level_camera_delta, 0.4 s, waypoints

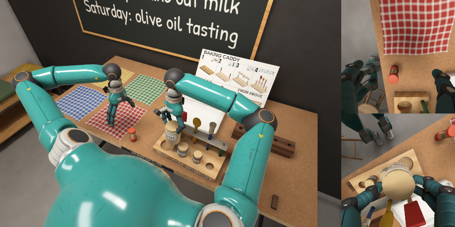R 9 629 549, -1 100 -1, -59 0 81, 53, tips 0 -35 145, 12 35 146, -12 34 146. L -233 682 670, -1 100 0, 57 1 82, 126, tips 0 75 145, 12 -74 147, -12 -74 147. Base. Camera 828, 0 71 70, 100 0 0

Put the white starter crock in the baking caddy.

R476520519500500500485t500530490i500476494m500475493 L500500500500500500500 B500500500
